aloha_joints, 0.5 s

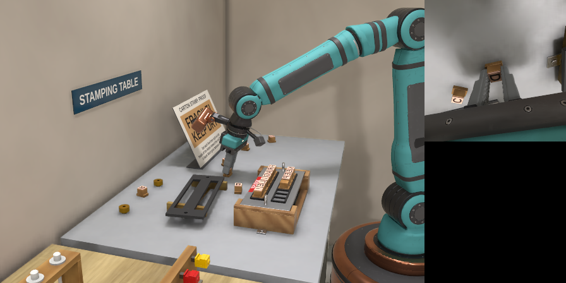R joints -10 2 114 -10 52 40, 684 79 25, 22 -10 -97, 41 91 0, 20. Camera 714 1428 527, 1 -96 -29, -100 -1 -1
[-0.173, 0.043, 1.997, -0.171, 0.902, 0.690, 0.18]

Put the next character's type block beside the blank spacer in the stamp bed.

[-0.215, -0.006, 1.956, -0.134, 0.978, 0.548, 0.13]
